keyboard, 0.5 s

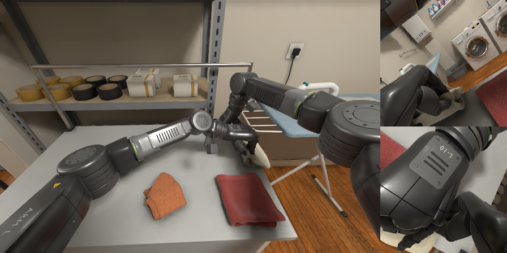R 186 401 468, 50 87 2, -86 50 -3, 6, tips 16 28 126, 17 49 125, 4 49 126, -12 47 122, -27 49 109. L 214 388 373, 50 86 2, -86 50 -2, 5, tips 13 -29 125, 19 -49 125, 2 -48 126, -12 -47 122, -28 -90 109. Base. Head 0 27. Camera 1277, 0 60 80, 100 0 0

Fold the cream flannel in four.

R> a66 f21 s1 q3 x5 L> a59 f22 q2 x5
